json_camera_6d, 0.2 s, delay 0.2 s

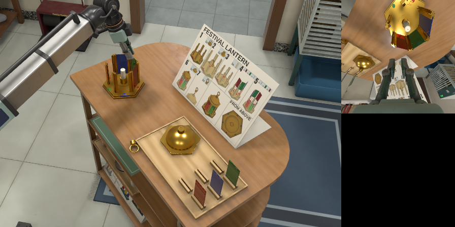R -159 -233 1529, 28 64 72, 5 -76 65, 16. Camera 2028, 2 -66 -75
{"arm": {"position": [-0.159, -0.233, 1.529], "rotation": [-0.958, 0.147, 0.247, 0.052, -0.755, 0.653], "gripper": 0.016}}

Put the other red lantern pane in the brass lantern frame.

{"arm": {"position": [-0.099, -0.127, 1.458], "rotation": [-0.926, -0.024, 0.377, 0.278, -0.718, 0.638], "gripper": 0.016}}
